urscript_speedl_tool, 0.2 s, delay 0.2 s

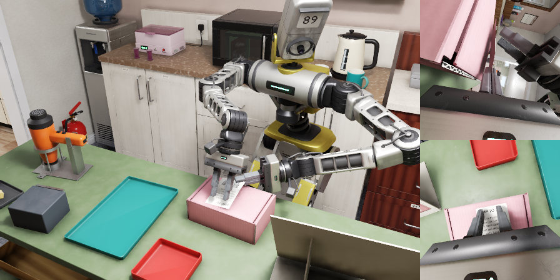R 18 659 843, -20 91 -37, -88 0 47, 28. L 77 671 921, -98 12 -16, -12 -99 -2, 0. Base. Camera 770, -1 50 87, 100 2 0

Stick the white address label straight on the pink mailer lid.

speedl(in_tool([-0.012, 0.000, 0.026, 0.00, 0.00, 0.00]), a=5) # right
rq_move(190) # right
speedl(in_tool([0.000, 0.000, 0.000, 0.00, 0.00, 0.00]), a=5) # left
rq_move(255) # left
set_base([0.000, 0.000, 0.00])
